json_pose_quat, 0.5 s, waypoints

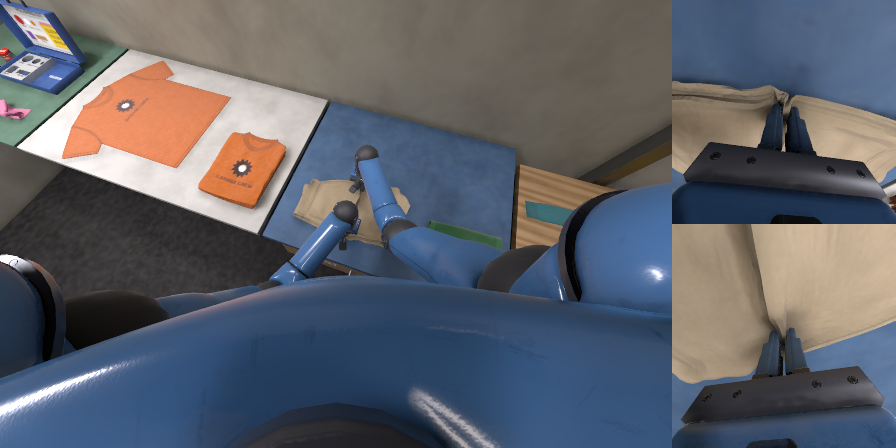R 593 -168 817, 8 -3 -100, 42 91 1, 11. L 404 -81 818, 14 -7 -99, 42 91 -1, 11. Base. Head -6 67. Camera 86 -5 1646, 39 -4 -92, -11 -99 0
{"right": {"position": [0.593, -0.168, 0.817], "rotation": [0.044, 0.216, 0.975, -0.006], "gripper": 0.011}, "left": {"position": [0.404, -0.081, 0.818], "rotation": [0.075, 0.215, 0.974, -0.019], "gripper": 0.011}, "base": [0.000, 0.000, 0.000], "head": [-0.106, 1.174]}

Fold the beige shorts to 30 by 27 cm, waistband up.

{"right": {"position": [0.591, -0.170, 0.813], "rotation": [0.048, 0.216, 0.975, -0.010], "gripper": 0.007}, "left": {"position": [0.404, -0.084, 0.815], "rotation": [0.080, 0.215, 0.973, -0.020], "gripper": 0.005}}
